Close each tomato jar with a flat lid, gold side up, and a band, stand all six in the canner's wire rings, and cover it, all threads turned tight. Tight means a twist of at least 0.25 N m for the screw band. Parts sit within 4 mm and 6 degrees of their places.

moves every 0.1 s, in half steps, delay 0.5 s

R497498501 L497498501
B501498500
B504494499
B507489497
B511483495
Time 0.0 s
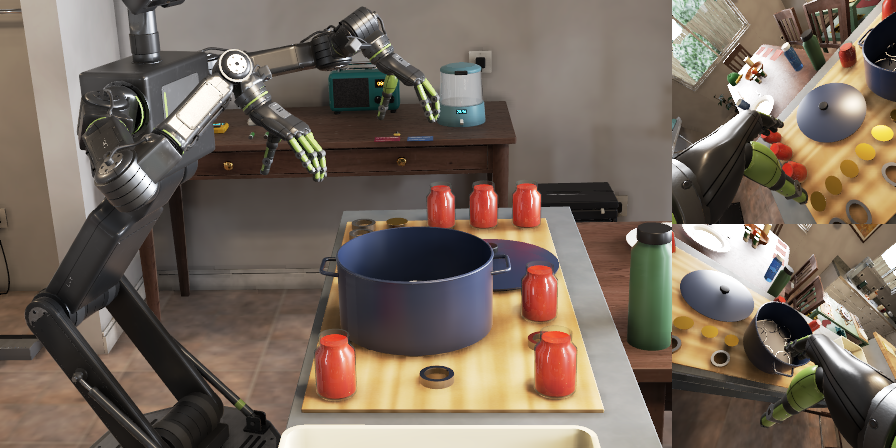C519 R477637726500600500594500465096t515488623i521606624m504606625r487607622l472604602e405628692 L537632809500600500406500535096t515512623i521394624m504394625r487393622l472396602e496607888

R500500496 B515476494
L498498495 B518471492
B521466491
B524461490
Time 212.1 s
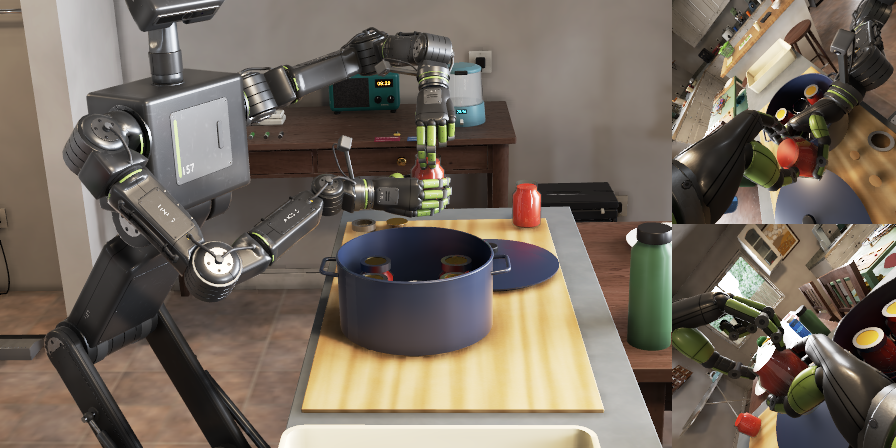C519 R545651747569510572572500431050t516511624i521577625m504577625r487579621l473581609e441668680 L544639744502600497509502600044t515482624i524423625m507424625r490457556l478458551e519601836

Rt501531494i500484497 Lt500508500l501503503
Rt501530494 Li500497500m500496500r500502507l500501504
Lt500501500l500501503
Rt500530495 Lm500501500r500500504
L497492501t500498500r500500504l501501504
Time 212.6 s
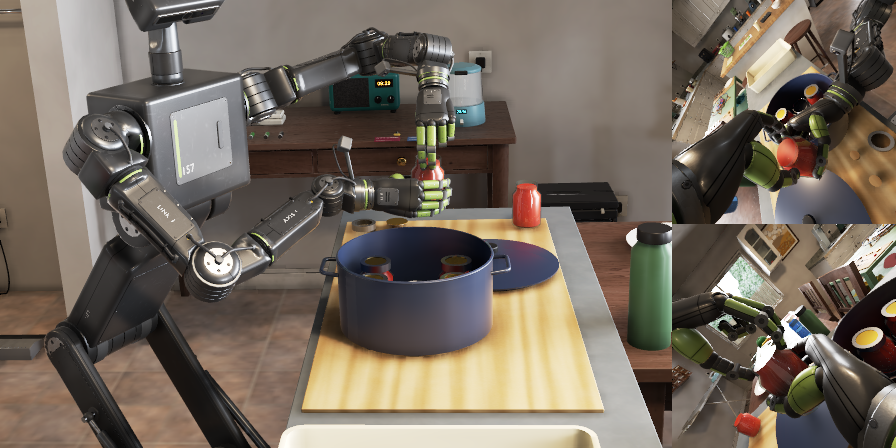C519 R545652747569510572572500431050t516511624i520577625m504577625r487579621l472580609e441669679 L544639744502600497509502600051t515485624i524419625m506419626r490457556l478458551e519601836

L497470501t500494500i500502500m500502500r500500502
L493444506500498500500t500499500i499500500m500501500r500500502
Rt501532494 L479430528500492500500i500501500m500501500
L464436554500488500500
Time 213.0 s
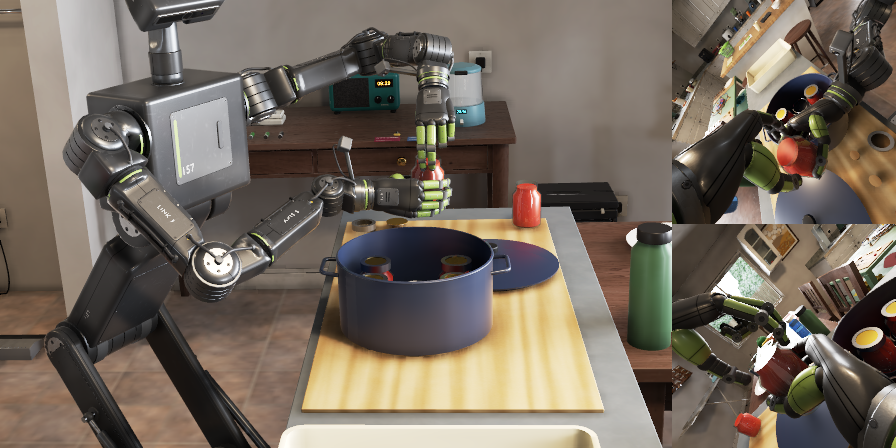C519 R545652747569509572572500431050t516511624i520577625m504576625r487578621l472580609e441669679 L544639744502600497509502600065t515493624i524413625m507413625r490460562l478460555e519601836

L454480578500486500500
Rt501533493i500483497 L449530589502484501500
L452562588501484503500
L456574583501484503500
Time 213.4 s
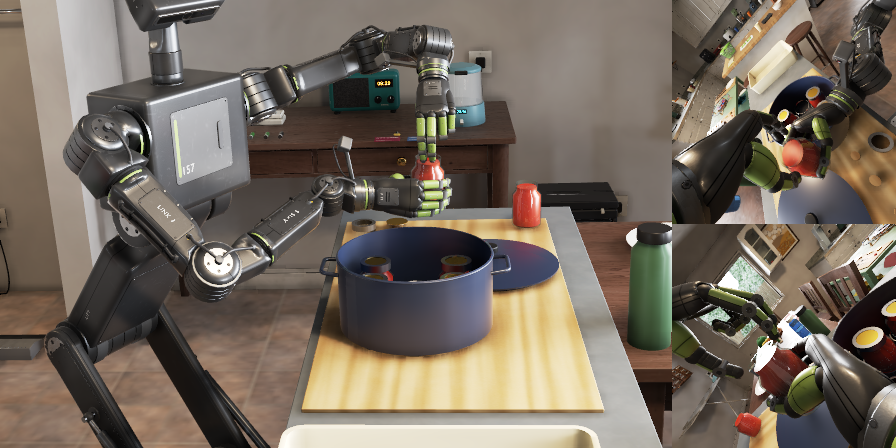C519 R545652747569509572572500431050t515511624i520576625m504576625r487578621l472580609e441669679 L544633744502600497509503600060t515489624i524414625m506414625r490460566l479462559e519600836

L462580579502482501500
L468584580502482501500e408578563
Rt501532494i500484497 L475584579500482500500e405578549
L482584579500482500500e398570541
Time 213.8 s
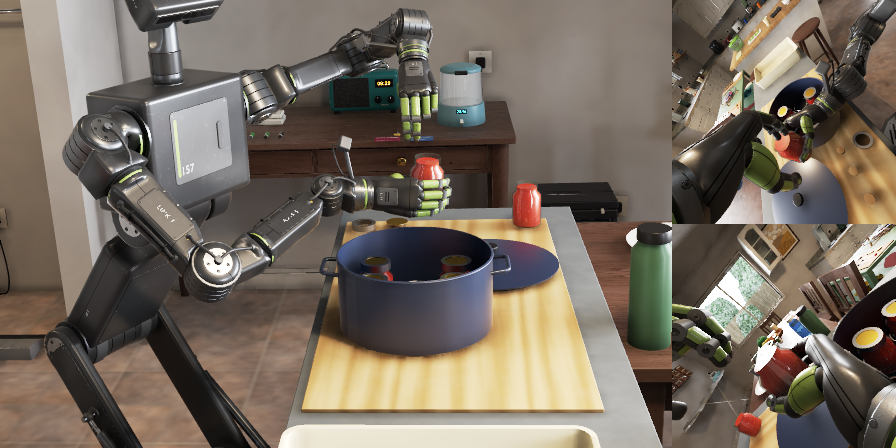C519 R545651747569509572573500431050t516511624i520576625m504576625r487578621l472580609e441669680 L536629759502600498499503600062t515491624i524415625m506414625r490460566l479461559e510606850

L492586581502482501500e397556532
Rt500531494 L496588581501482503500e401544523
L503590580499482502500e409536514
L508588577500484500500e421528508
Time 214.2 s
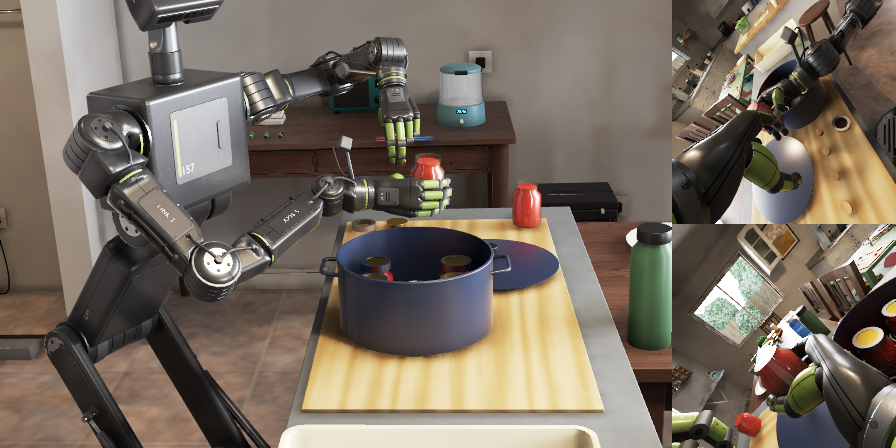C519 R545652747569509572572500431050t516511624i520577625m504576625r487578621l472580609e441668679 L528646777502600498485502599062t515491624i524415625m506414625r490460566l479461559e493621865

L512584575503486499500e438522502
L512580568503486499500e452520499
L511564555500490500500e468516497
L508542538500494500500e481510498
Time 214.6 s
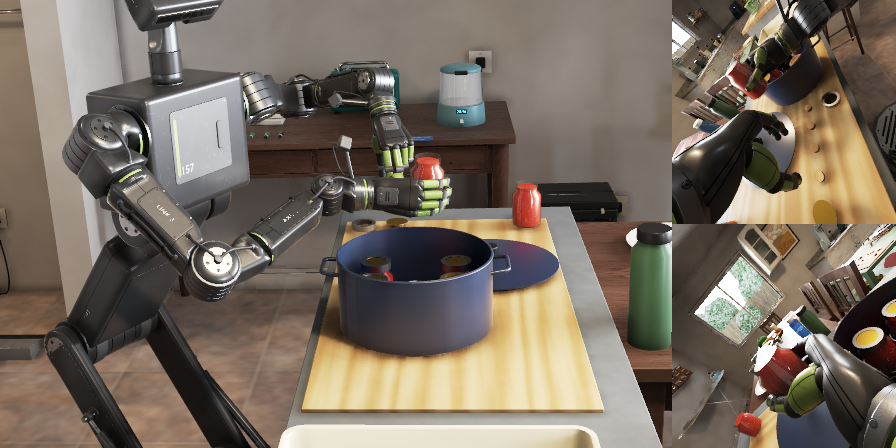C519 R545651747569509572572500431050t516511624i520577625m503576625r487578621l472580609e441669679 L525666795501600498472502596062t515491624i524415625m506414625r490460566l479461559e471634872

L503520519
L499506506
hold
hold
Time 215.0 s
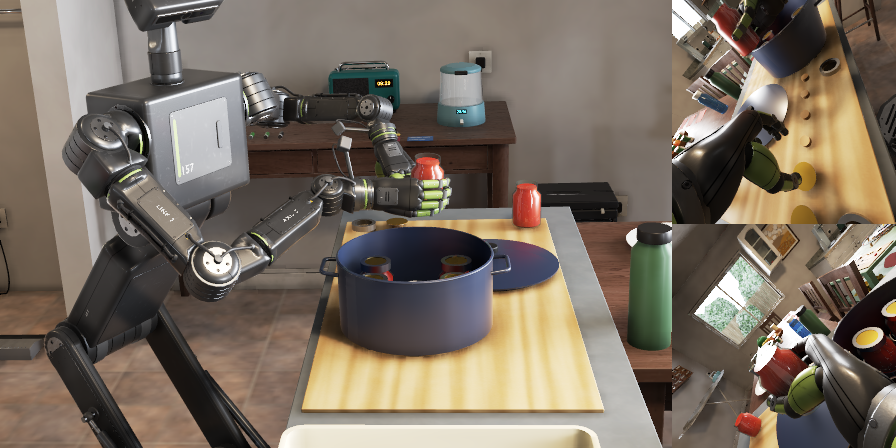C519 R545652747569509572572500431050t515511624i520577625m503576625r487578621l472580609e441669679 L528685811501600499461502592062t515491624i524415625m506414625r490460566l479461559e456640873

Rt500530495i500485498
hold
hold
L499512497
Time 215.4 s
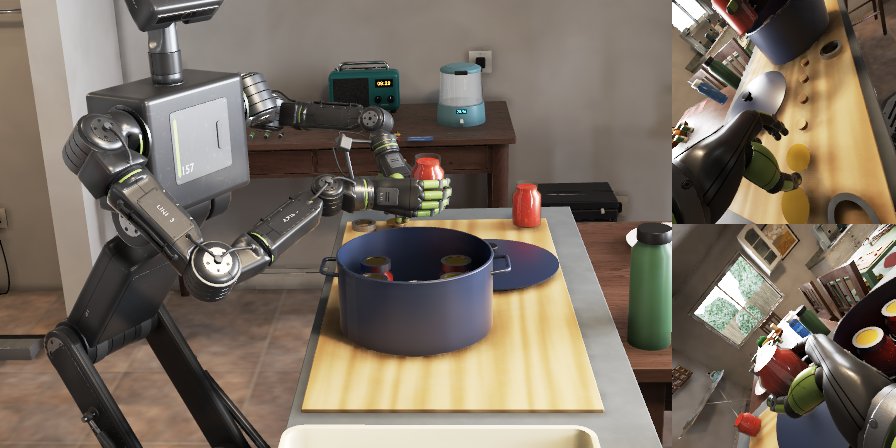C519 R545652747569509572572500431050t515511624i520577625m503576625r487578621l472580609e441669679 L529691817501600498459502591062t515491624i524415625m506415625r490460566l479461559e454641872

L500528496
L502536496
Rt501532494i500484497m501490497 L502534496e504514495
L499524497
L498516499
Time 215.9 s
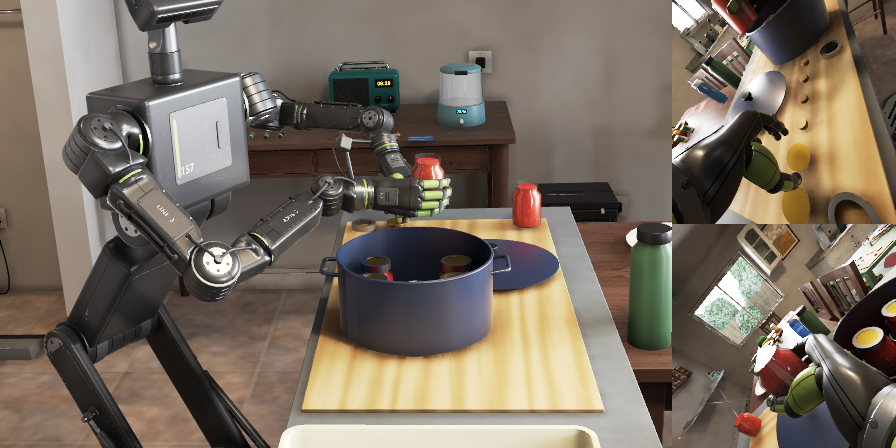C519 R545652747569509572572500431050t515511624i520577625m503576625r487578621l472580609e441669679 L529692817501600498459502591062t515491624i524415625m506415625r490460566l479461559e454641872

hold
L498500499
hold
L498498499500498500500t500495500i500505500m500505500
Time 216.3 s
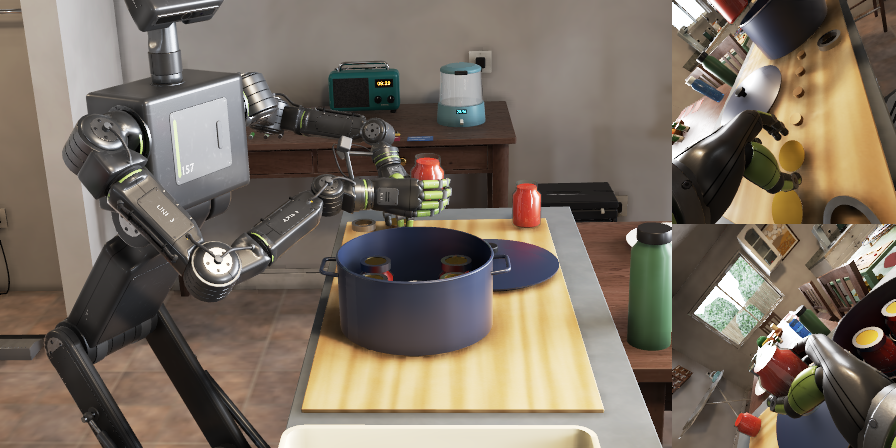C519 R545652747569509572572500431050t515511624i520576625m504576625r487578621l472580609e441669679 L530699816501600498459502591062t515491624i524415625m506415625r490460566l479461559e455642872

hold
Lt500495500i500505500m500505500
Lt500496500i500505500m500505500
Lt500499500i500501500m500501500
Lt500499500i500501500m500501500r500500499l500499500
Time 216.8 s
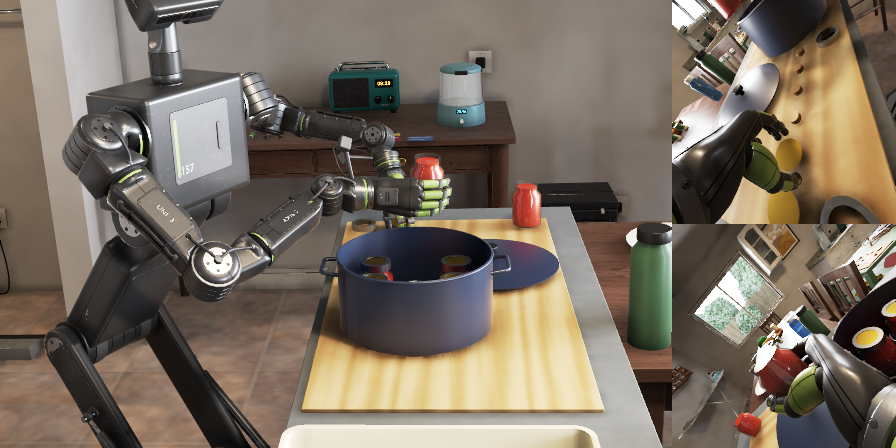C519 R545651747569509572572500431050t515511624i520576625m504576625r487578621l472580609e441669679 L530701816501600499459502591062t515491624i524415625m506415625r490460566l479461559e455643872

Li500501500m500501500
hold
Lr500500499l500500499
Lt500499500i500501500m500501500
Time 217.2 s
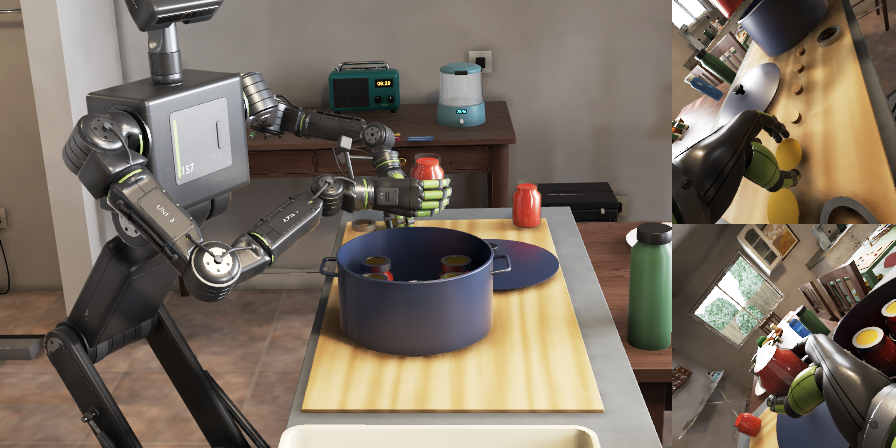C519 R545652747569509572572500431050t515511624i520576625m504576625r487578621l472580609e441669679 L530701816501600499458502591050t515486624i524421625m506421625r490460566l479461559e455643872

hold
Li500501500
hold
Rt501533494 Li500501500
Lt500498500m500501500
L496488498
L496474498
L498452499500502500500
L498430499500506500500e505488504
L498408499500508500500e509486504
L498394499500510500500e516482504
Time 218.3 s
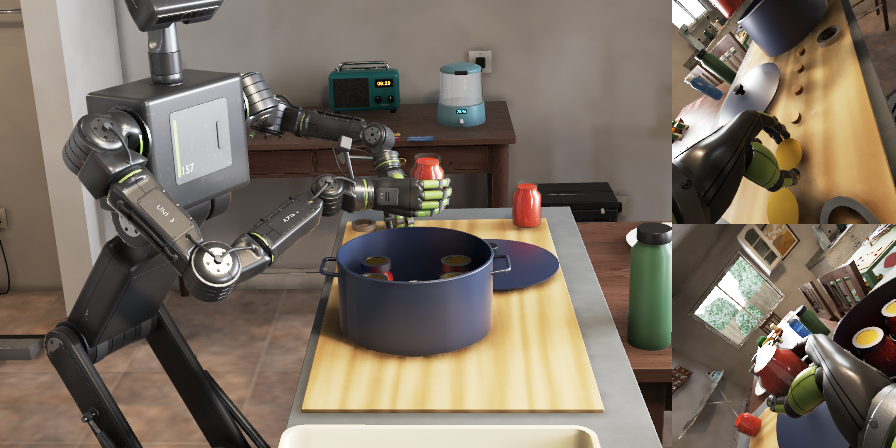C519 R545652747569509572572500431050t515511624i520576625m504576625r487578621l472580609e441669679 L530701816501600499458502591048t515485624i524423626m506423625r490460565l479461558e455643872

L497386497502512501500e526478505
L498384495502512501500e536480502
L501386487500514500500e548480499
L504386476500514500500e560474497
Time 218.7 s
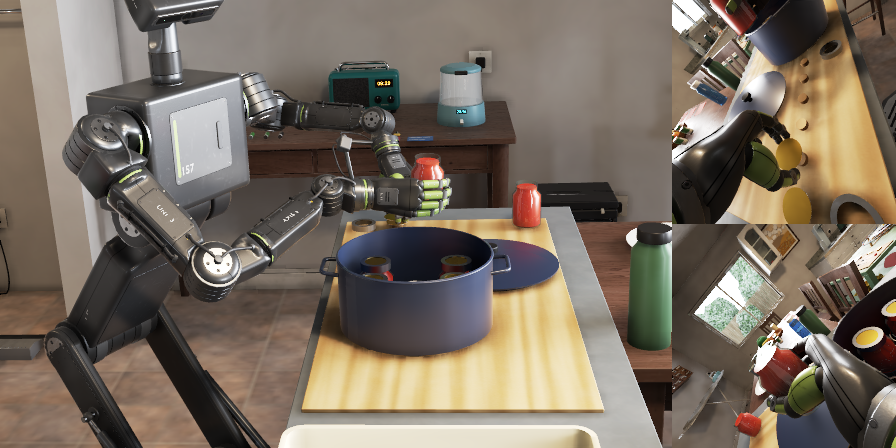C519 R545652747569509572572500431050t515511624i520576625m504576625r487578621l472580609e441669679 L530689816501600498460502592048t515485624i524423626m506423625r490460565l479461558e455641872

L505394458502514501500e576466491
L507400442502514501500
L512414427500514500500
L513430412500516500500
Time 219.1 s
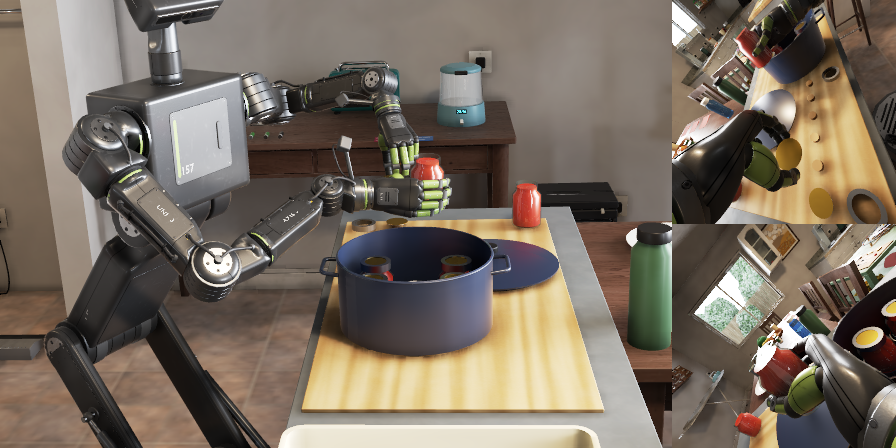C519 R545652747569509572572500431050t515511624i520576625m504576625r487578621l472580609e441669679 L530665816501600499468502595048t515485624i524423626m506423625r490460565l479461558e460637873

L515444402500516500500
L516458396500514500500
L516468391500514500500
L515474389500514500500
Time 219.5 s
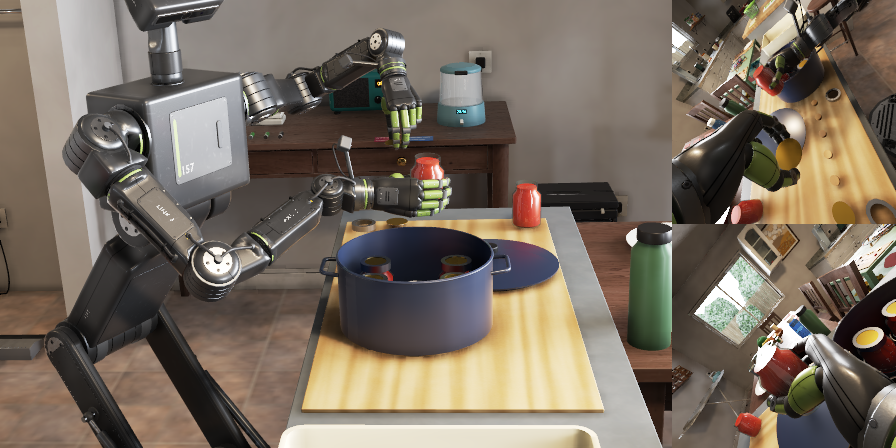C519 R545651747569509572572500431050t515511624i520576625m504576625r487578621l472580609e441668679 L532643806501600499479501598048t515485624i524423626m506423625r490460565l479461558e475630872

L515478389498512499500
L517480390498512499500
L516482391499512497500e559454423
L514486395501510498500
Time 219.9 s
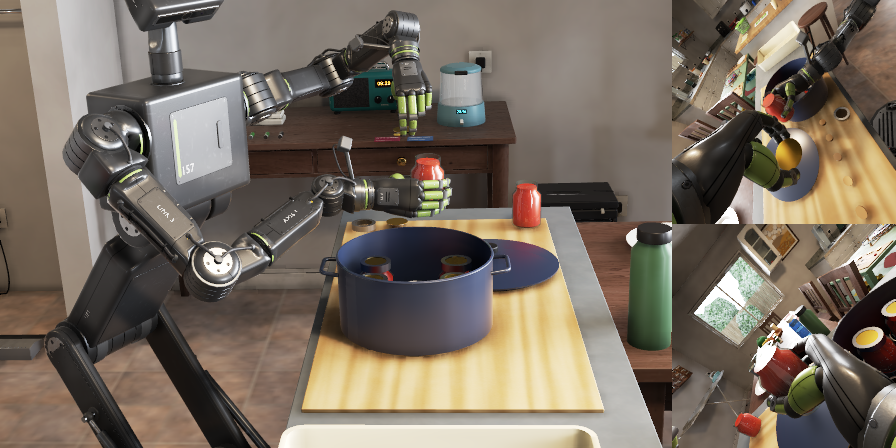C519 R545652747569509572572500431050t515511624i520576625m504576625r487578621l472580609e441669679 L536632785500600500490500600048t515485624i524423626m506423625r490460565l479461558e495618864

L513500414498508499500
L506520444498506499500
L502524475
hold
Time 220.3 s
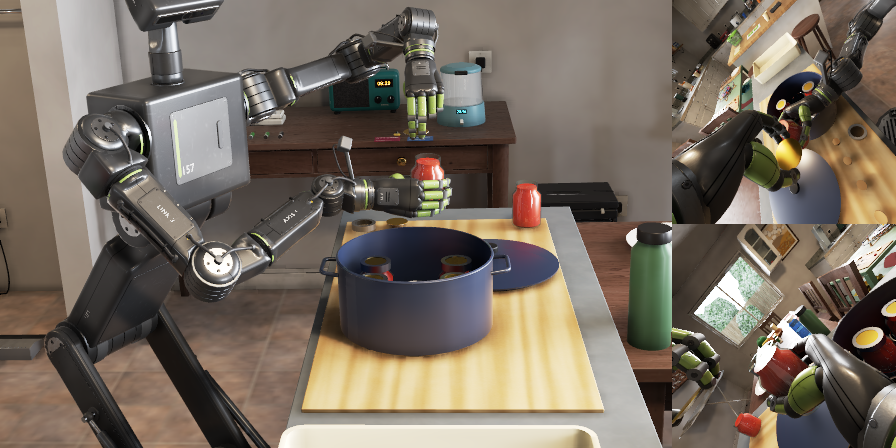C519 R545652747569509572572500431050t515511624i520576625m504576625r487578621l472580609e441669679 L540628761500600500500500600048t515485624i524423626m506423625r490460565l479461558e511607849

L496500500
hold
hold
hold
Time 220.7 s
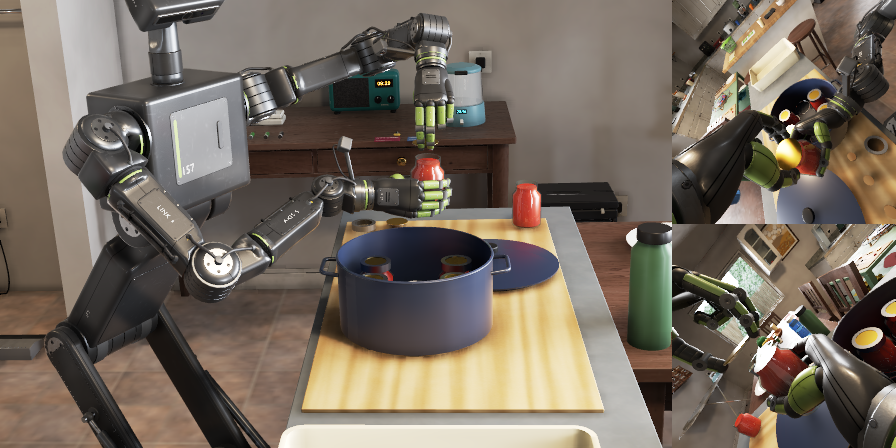C519 R545652746569509572572500431050t515511624i520576625m504576625r487578621l472580609e441669680 L543630744500600500506500600048t515485624i524423626m506423625r490460565l479461558e520601835

hold
hold
hold
Rt502533494i501484497m500489497
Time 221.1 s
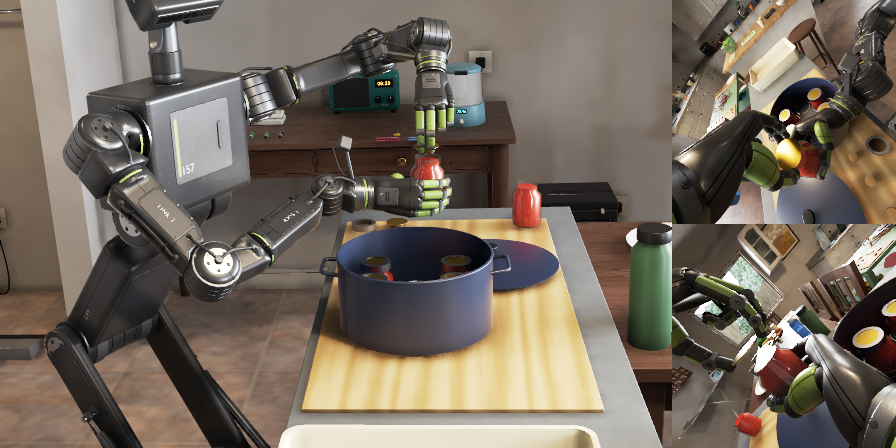C519 R545652747569509572572500431050t515511624i520576625m504576625r487578621l472580609e441669680 L543631744501600499506501600048t515485624i524423626m506423625r490460565l479461558e520602835

hold
L496498500
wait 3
L502508496502500505500
L504518491502500510500
L504518491
L500512496501500503500t501499500
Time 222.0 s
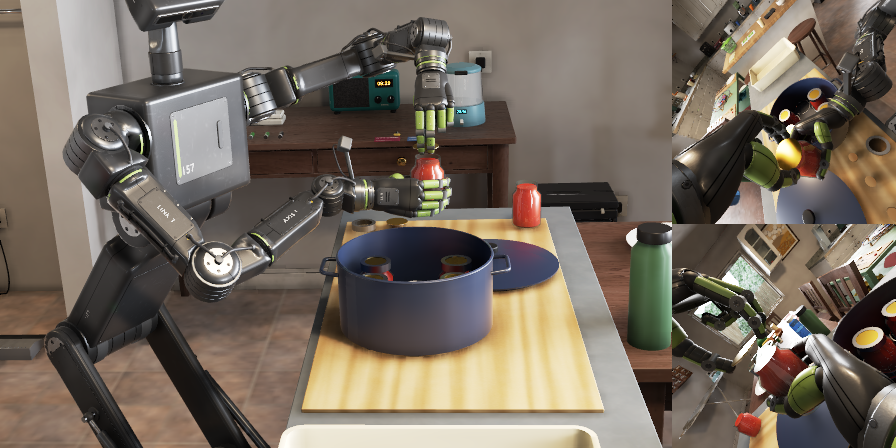C519 R545652747569509572572500431050t515511624i521576625m503576625r487578621l472580609e441669679 L543631744501600499506501600048t515485624i524423626m506423625r490460565l479461558e520602835

L496508498
L496506500
L496502500
Lt500499500
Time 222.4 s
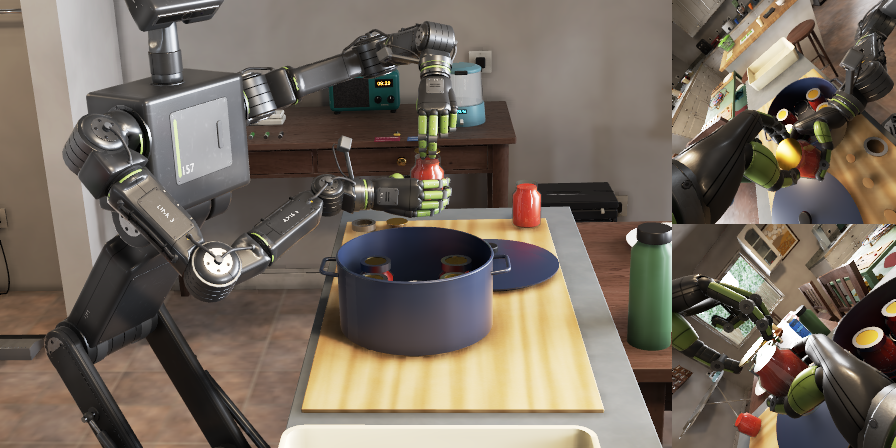C519 R545652747569509572572500431050t515511624i521576625m503576625r487578621l472580609e441669680 L544634743496600500506500600048t515485624i524423626m506423625r490460565l479461558e521602833

hold
Lt500501500i500499500m500499500
Lt500503500i500496500m500496500
Lt500506500i500494500m500494500
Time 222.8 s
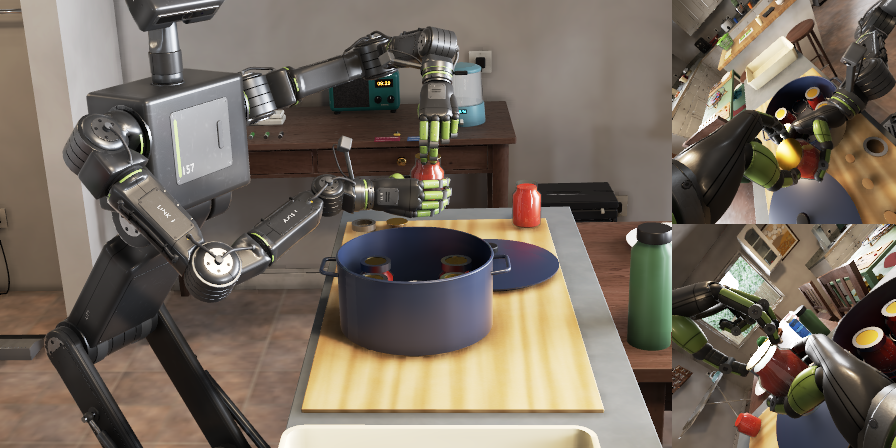C519 R545652747569509572572500431050t515511624i521576625m503576625r487578621l472580609e441669680 L544636743496600501505500600048t516485625i524423626m506423625r490460565l479461558e521603833

Lt500506500i500493500m500493500r500500501l500500501
hold
hold
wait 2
L496470500t500502500i500498500m500498500
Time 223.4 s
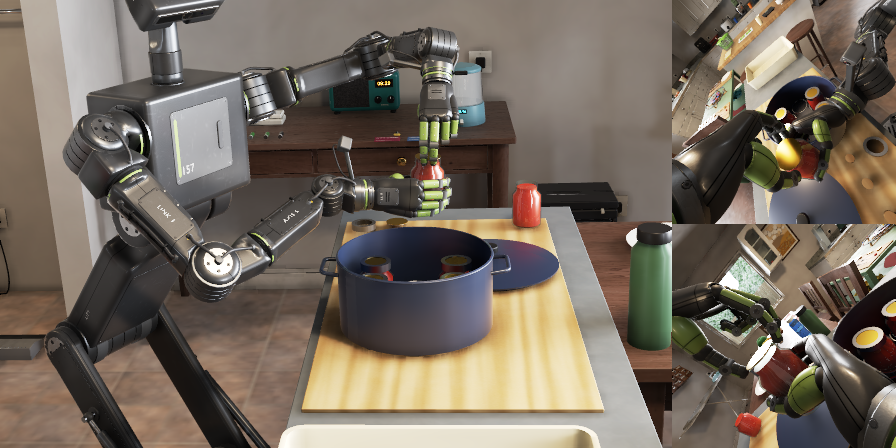C519 R545652747569509572572500431050t515511624i521576625m503576625r487578621l472580609e441669680 L544636743496600501505499600057t516489625i524418626m506418625r490460565l479461558e521603833

L497438503e499476491
L495412511e497468492
L495412526501500498500e493474501
L495466559e483506534
L494530586e468536569
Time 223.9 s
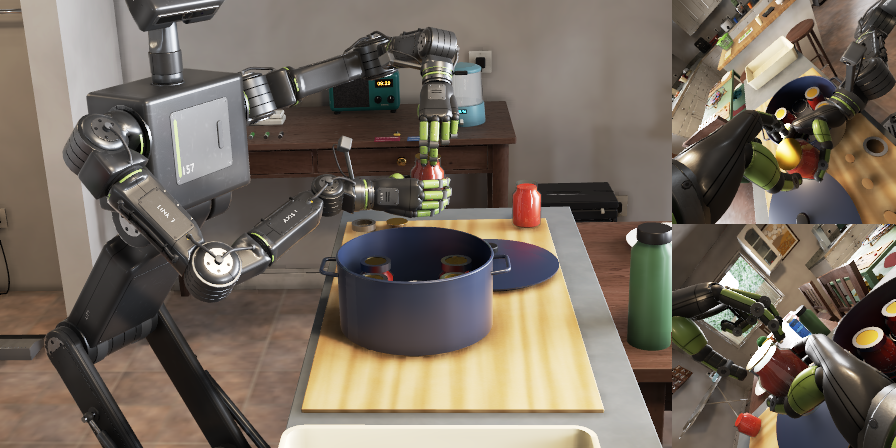C519 R545652747569509572572500431050t515511624i521576625m503576625r487578621l472580609e441669680 L544636743495600501505499600063t515492625i524415626m506415625r490460566l478461559e521603833

L495570598500502500500
L494580595
L494580591501502498500
L492578590
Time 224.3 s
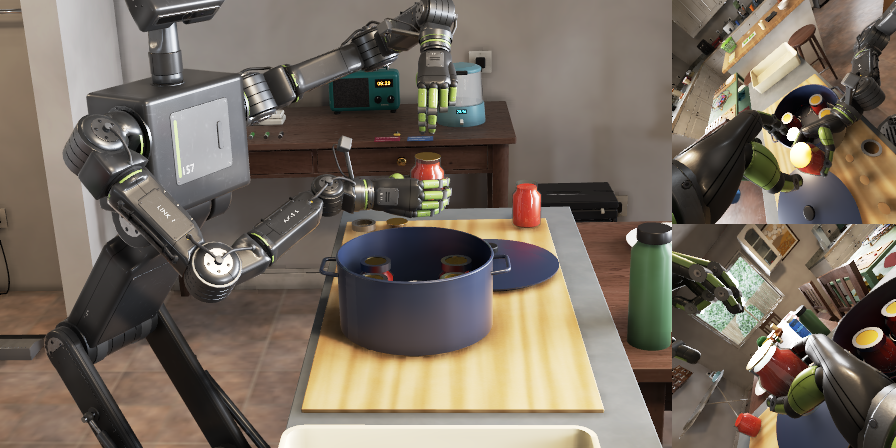C519 R545651746569509572572500431050t515511624i521576625m503576625r487578621l472580609e441669679 L544619747496600500506500600066t515494625i524413626m506413625r490460566l478461559e521598832

L488578589
L483578591
L472574590499502497500
L462572588e416540549
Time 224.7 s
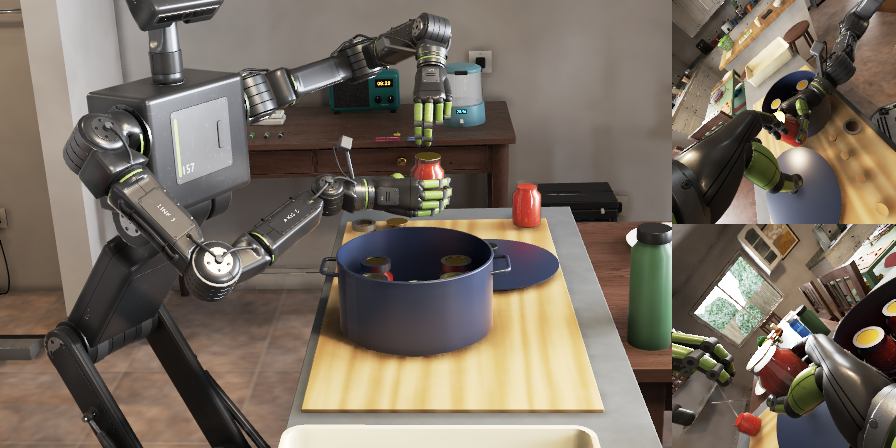C519 R545652747569509572572500431050t515511624i521576625m503576625r487578621l472580609e441668680 L543634768497600500506500600066t515494625i524413626m506413625r490460566l478461559e512607848

L451570585
L445568583
L442566584501502498500
L442566584e406526523
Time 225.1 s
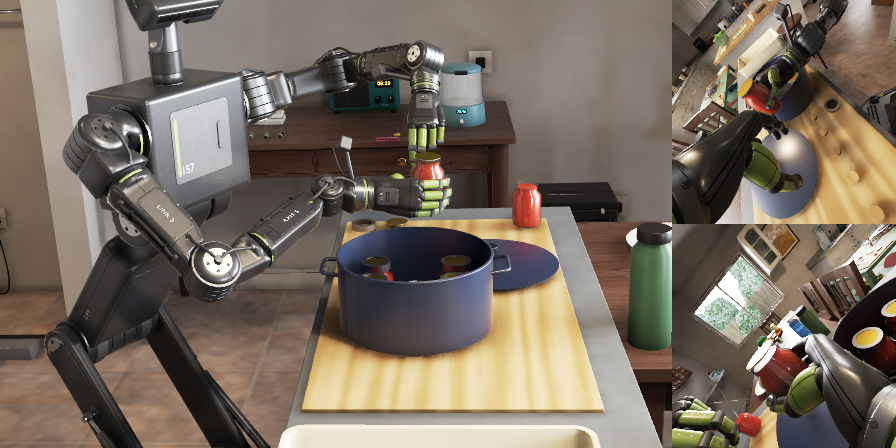C519 R545652747569509572572500431050t515511624i521576625m503576625r487578621l472580609e441668679 L541652788498600501507500600066t515494625i524413626m506413625r490460566l478461559e498616862

L442568584
L443568582
L446564581500502500500
L450560577e433516500
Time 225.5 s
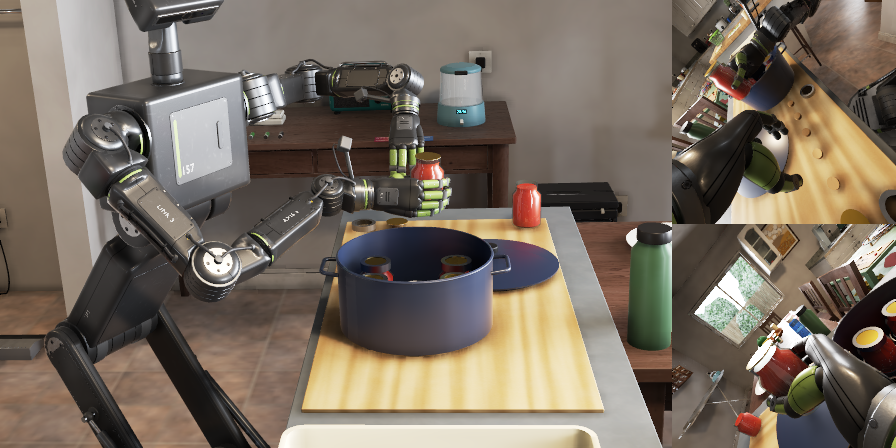C519 R545652747569509572572500431050t515511624i521576625m503576625r487578621l472580609e441669679 L531668806499600500508500600066t515494625i524413626m506413625r490460566l478461559e478624871

L460546559
L470532539
L485516520
hold
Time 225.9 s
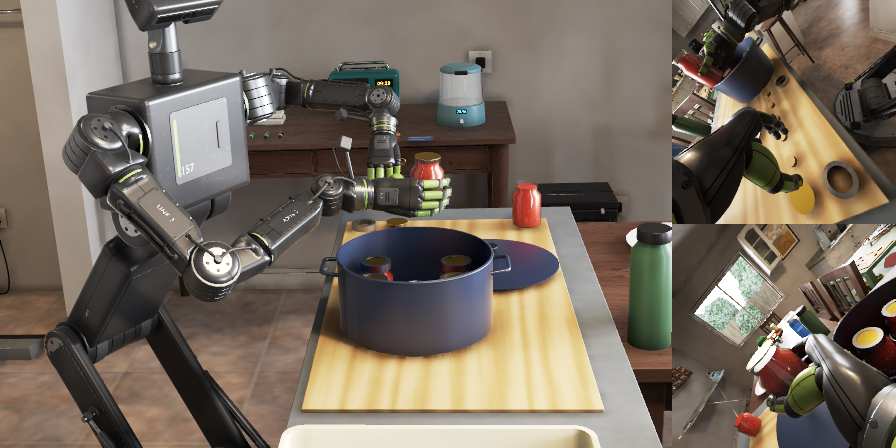C519 R545651747569509572572500431050t515511624i521576625m503576625r487578621l472580609e441668679 L518683824500600500508500600066t515494625i524413626m506413625r490460566l478461559e458628875

hold
hold
L498496499
hold
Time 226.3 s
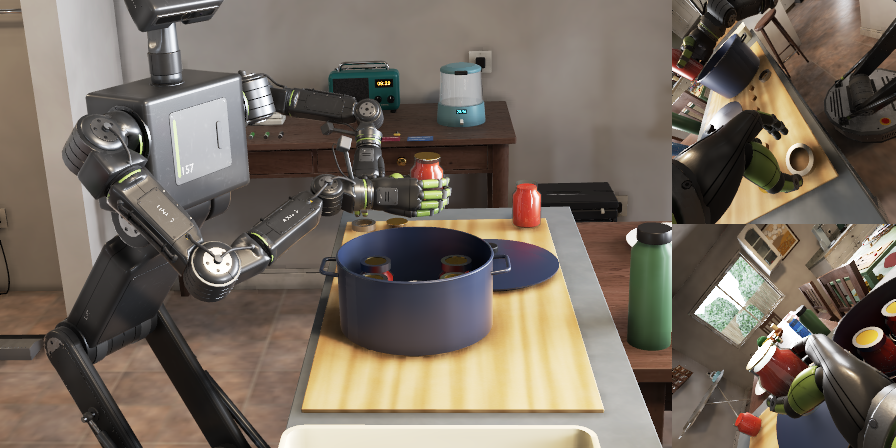C519 R545651747569509572572500431050t515511624i521576625m503576625r487578621l472580609e441669679 L511692835500600500509500600066t515494625i524413626m506413625r490460566l478461559e446631875

hold
hold
hold
hold
L501498498
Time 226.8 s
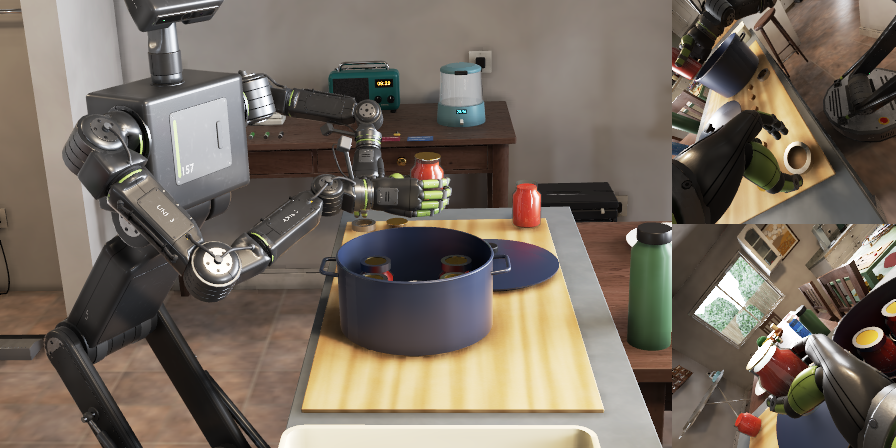C519 R545651747569509572572500431050t515511624i521576625m503576625r487578621l472580609e441669679 L511693836500600500509500600066t515494625i524413626m506413625r490460566l478461559e446631875

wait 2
L499498497
hold
L499500497
L499514497
L499528497501500498500
L500534496
L500534496
L499526497
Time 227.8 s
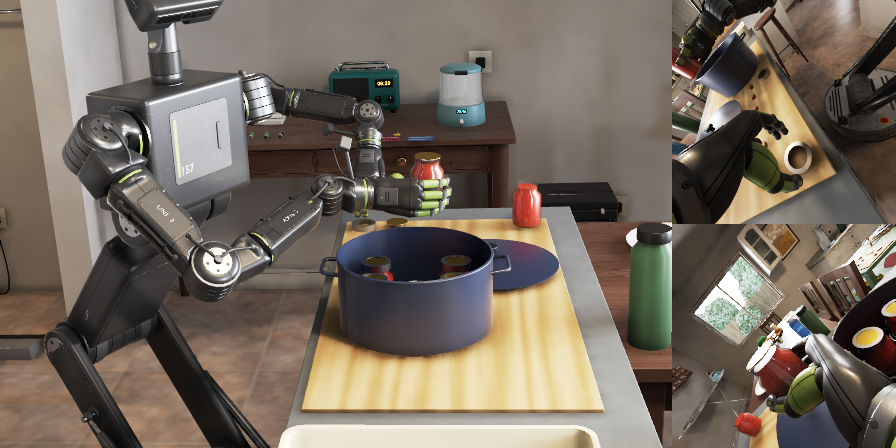C519 R545651747569509572572500431050t515511624i521576625m503576625r487578621l472580609e441669679 L511693836500600500509500600066t515494625i524413626m506413625r490460566l478461559e446631875

L498516499
L498506499e501508498
Le499510497
hold
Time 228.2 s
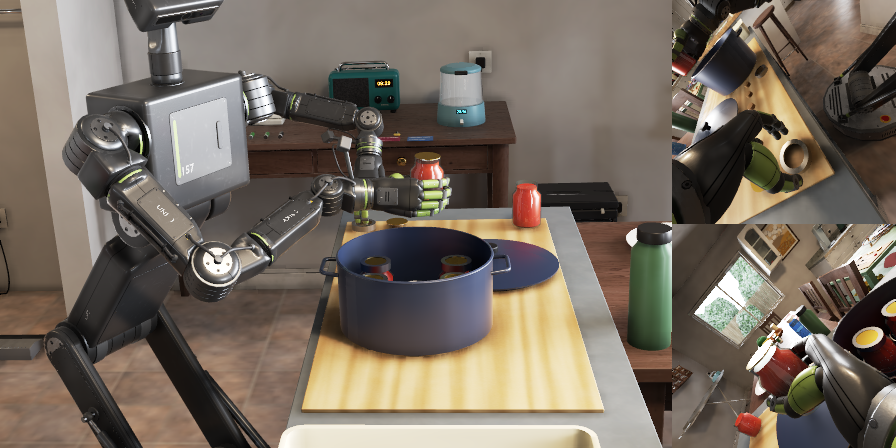C519 R545651747569509572572500431050t515511624i521576625m503576625r487578621l472580609e441669679 L511698836500600500509500600066t515494625i524413626m506413625r490460566l478461559e447632875

Rt502533494i499484497m501489496r501495499l500497500 Lt500494500i500505500m500506500
Lt500498500i500501500m500501500
Lt500488499i499505500m500505499r500500499l500500499
Lt501478497i499510499m500510498r500500497l501500497
